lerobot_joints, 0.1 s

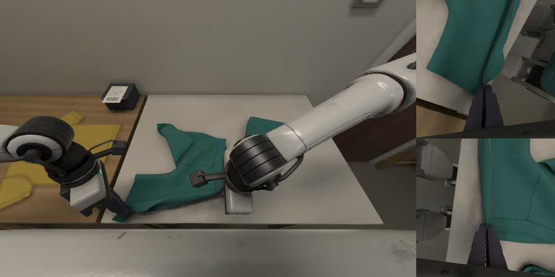R joints 97 22 -110 136 -105 71 26, 265 -48 840, 9 9 -99, 100 0 9, 3. L joints 107 71 -124 142 -85 74 -166, 215 235 849, -24 -11 -96, -76 -60 26, 3. Torso joints 331. Base. Head 0 54. Camera 143 0 1290, 58 0 -81, 0 -100 0
{"right_j1.pos": 96.7, "right_j2.pos": 22.0, "right_j3.pos": -109.6, "right_j4.pos": 136.4, "right_j5.pos": -105.3, "right_j6.pos": 71.5, "right_j7.pos": 26.4, "right_grip.pos": 2, "left_j1.pos": 107.5, "left_j2.pos": 71.3, "left_j3.pos": -124.0, "left_j4.pos": 142.2, "left_j5.pos": -84.6, "left_j6.pos": 74.1, "left_j7.pos": -166.1, "left_grip.pos": 2, "t1.pos": 330.9, "forward.pos": 0.0, "left.pos": 0.0, "turn_left.pos": 0.0, "pan.pos": 0.1, "tilt.pos": 54.4}

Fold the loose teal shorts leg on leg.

{"right_j1.pos": 94.8, "right_j2.pos": 21.5, "right_j3.pos": -111.3, "right_j4.pos": 135.8, "right_j5.pos": -107.8, "right_j6.pos": 70.8, "right_j7.pos": 26.8, "right_grip.pos": 0, "left_j1.pos": 100.9, "left_j2.pos": 72.2, "left_j3.pos": -121.9, "left_j4.pos": 141.4, "left_j5.pos": -88.7, "left_j6.pos": 72.5, "left_j7.pos": -166.3, "left_grip.pos": 0, "t1.pos": 333.3, "forward.pos": -0.3, "left.pos": 0.0, "turn_left.pos": 0.0, "pan.pos": 0.1, "tilt.pos": 54.4}
